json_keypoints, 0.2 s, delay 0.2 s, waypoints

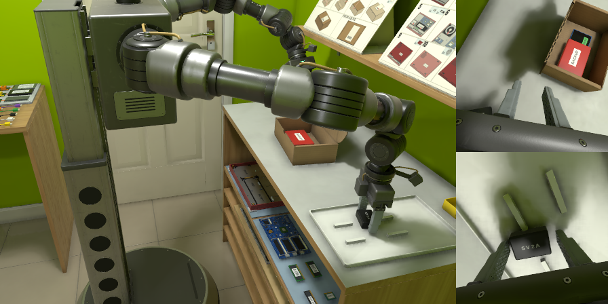R 574 -418 22, 0 0 -100, -27 -96 0, 74. L 689 187 143, 14 -57 -81, -99 -13 -8, 35. Base. Camera 15 -1040 633, 25 84 -49, 96 -27 1
{"right": {"points": [574.0, -418.1, 141.9, 586.9, -372.6, 22.1, 561.5, -462.8, 21.7]}, "left": {"points": [672.6, 254.6, 240.1, 662.3, 183.1, 140.5, 716.2, 190.1, 144.9]}, "base": [0.0, 0.0, 0.000]}

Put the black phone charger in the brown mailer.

{"right": {"points": [573.4, -417.9, 142.2, 581.2, -391.6, 22.4, 566.8, -443.4, 22.1]}, "left": {"points": [672.1, 254.6, 240.3, 661.8, 183.1, 140.8, 715.7, 190.0, 145.1]}, "base": [0.6, 0.0, 0.000]}
